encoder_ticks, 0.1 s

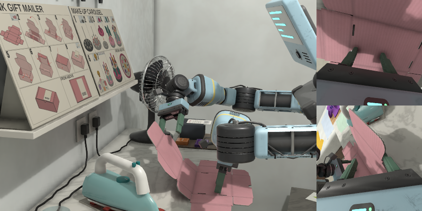R joints 117 27 -67 66 111 -77 -21, 652 -76 160, 1 70 -71, 85 -38 -36, 72. L joints 124 20 -97 112 76 -85 95, 462 30 16, 19 0 -98, 2 -100 0, 66. Torso joints 280. Base. Camera 388 1389 558, 20 -96 -20, -98 -21 1
3385,2351,1282,2802,3311,1174,1805,72,3457,2271,948,3322,2908,1086,3130,66,280,0,0,2048

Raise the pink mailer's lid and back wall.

3391,2349,1285,2810,3351,1123,1708,32,3448,2272,941,3322,2899,1096,3125,66,279,0,0,2048
